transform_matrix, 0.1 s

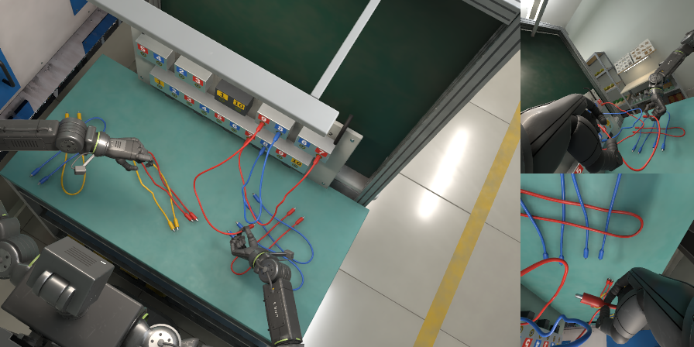R 480 -210 151, 65 76 -4, -35 26 -90, 0, tips 15 30 90, 16 43 91, 5 38 52, -9 36 47, -18 35 43. L 430 78 333, 10 -53 -84, -47 72 -51, 14, tips 14 -21 90, 14 -58 91, 6 -37 62, -8 -34 55, -18 -33 50. Base. Camera 18 -312 1710, 38 8 -92, 49 -86 13
right matrix: 0.670 -0.353 0.654 0.480 -0.600 0.261 0.756 -0.210 -0.437 -0.899 -0.037 0.151; gripper: 0.000; thumb: 0.015 0.030 0.090; index: 0.016 0.043 0.091; middle: 0.005 0.038 0.052; ring: -0.009 0.036 0.047; little: -0.018 0.035 0.043
left matrix: -0.877 -0.470 0.105 0.430 -0.450 0.722 -0.525 0.078 0.171 -0.508 -0.844 0.333; gripper: 0.014; thumb: 0.014 -0.021 0.090; index: 0.014 -0.058 0.091; middle: 0.006 -0.037 0.062; ring: -0.008 -0.034 0.055; little: -0.018 -0.033 0.050
base: 0.000 0.000 0.000

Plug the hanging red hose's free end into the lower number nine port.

right matrix: 0.784 -0.094 0.614 0.549 -0.595 0.172 0.786 -0.218 -0.179 -0.981 0.079 0.144; thumb: 0.018 0.052 0.076; index: 0.021 0.024 0.075
left matrix: -0.812 -0.578 0.075 0.425 -0.549 0.715 -0.432 0.129 0.196 -0.393 -0.899 0.312; ring: -0.008 -0.034 0.056; little: -0.017 -0.033 0.049
